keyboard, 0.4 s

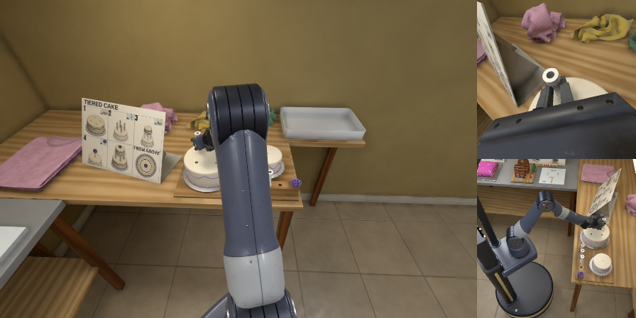R -164 534 718, -51 56 66, 79 0 61, 15. Base. Camera 693, 0 66 75, 100 0 0

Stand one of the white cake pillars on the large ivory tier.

> f15 x7
